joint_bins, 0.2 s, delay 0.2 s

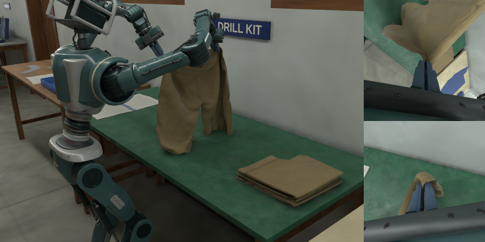R joints 115 42 -91 88 -87 66 -161, 602 -160 1229, 61 30 -73, 49 -87 4, 4. L joints 139 3 -88 101 113 -66 147, 306 -155 1231, 35 -38 -86, 59 -62 52, 3. Torso joints 413. Base. Camera -541 -1436 1519, 55 76 -35, 80 -60 -4

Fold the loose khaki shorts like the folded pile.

124 122 125 130 122 125 133 0 123 134 124 138 128 128 129 3 128 128 128 128
